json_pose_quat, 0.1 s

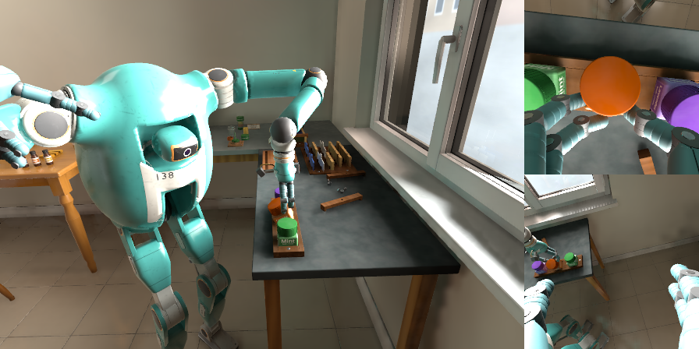R 318 -264 427, 57 52 -64, 59 -80 -13, 126, tips 0 -75 146, 12 74 147, -12 74 147. L 337 234 79, 2 1 -100, -73 68 -1, 26, tips 0 21 143, 12 -32 145, -12 -11 141. Base. Camera 828 -333 523, -66 63 -41, 71 70 -5
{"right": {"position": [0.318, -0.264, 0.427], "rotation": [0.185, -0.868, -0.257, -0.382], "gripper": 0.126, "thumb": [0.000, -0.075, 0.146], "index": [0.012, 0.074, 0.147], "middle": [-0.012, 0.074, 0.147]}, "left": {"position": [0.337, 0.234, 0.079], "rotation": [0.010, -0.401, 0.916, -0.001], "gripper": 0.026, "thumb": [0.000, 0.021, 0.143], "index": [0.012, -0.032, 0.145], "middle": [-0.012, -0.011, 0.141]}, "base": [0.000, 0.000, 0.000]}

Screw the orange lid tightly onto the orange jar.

{"right": {"position": [0.319, -0.265, 0.427]}, "left": {"position": [0.334, 0.230, 0.073], "rotation": [0.003, -0.307, 0.952, -0.002], "gripper": 0.015, "thumb": [0.000, 0.013, 0.141], "index": [0.012, -0.015, 0.143], "middle": [-0.012, -0.018, 0.144]}}
